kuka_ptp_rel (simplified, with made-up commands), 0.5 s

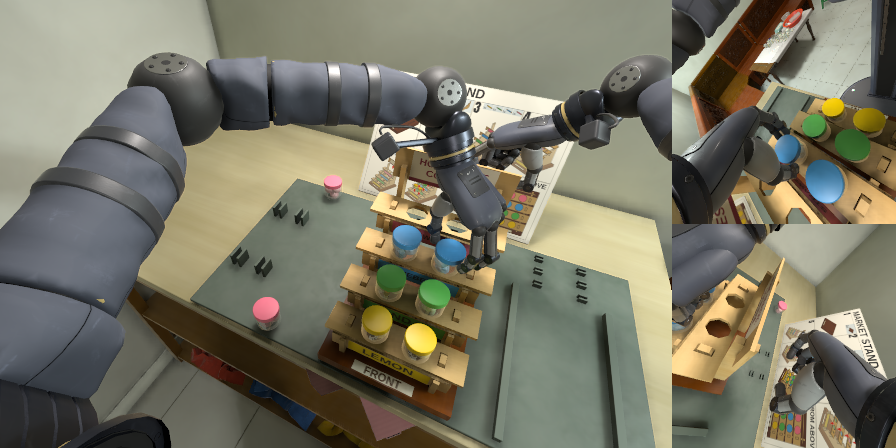R joints 90 21 -83 57 111 -68 -44, 661 -60 1000, 0 0 -100, 26 97 0, 26, tips 16 19 107, 16 75 108, 6 43 74, -10 40 66, -21 39 60. L joints 99 21 -100 81 -47 70 110, 487 -12 985, 0 1 -100, 54 84 1, 46, tips 15 -15 124, 24 -76 126, 6 -76 125, -10 -42 56, -22 -41 51. Torso joints 661. Base. Head 22 46. Camera 125 30 1374, 64 26 -72, 38 -93 0

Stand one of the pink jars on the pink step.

R: PTP_REL {A1 0.00, A2 0.04, A3 0.00, A4 0.07, A5 -0.01, A6 0.02, A7 0.03}
R: GRIP(25.6)
L: PTP_REL {A1 1.10, A2 0.09, A3 0.58, A4 -0.02, A5 0.63, A6 0.98, A7 0.60}
L: GRIP(58.3)
L: SET_thumb({thumb_x -0.1, thumb_y 2.9, thumb_z 0.0})
L: SET_index({index_x 0.0, index_y -4.6, index_z 0.0})
L: SET_middle({middle_x 0.0, middle_y -5.5, middle_z 0.0})
L: SET_ring({ring_x 0.5, ring_y 1.4, ring_z 5.8})
L: SET_little({little_x 0.1, little_y 2.1, little_z 5.7})
